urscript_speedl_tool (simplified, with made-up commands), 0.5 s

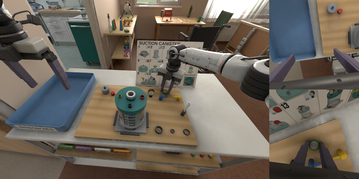R 197 467 455, 0 100 0, 83 0 -56, 34. L -325 262 289, 0 100 0, 100 0 -7, 128. Base. Head 3 45. Camera 506, 0 71 71, 100 0 0

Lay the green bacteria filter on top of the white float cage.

right: speedl(in_tool([-0.009, -0.002, -0.062, 0.00, 0.00, 0.00]), a=5)
right: rq_move(196)
left: speedl(in_tool([0.000, 0.000, 0.000, 0.00, 0.00, 0.00]), a=5)
left: rq_move(0)
set_base([0.000, 0.000, 0.000])
set_head([0.00, 0.00])
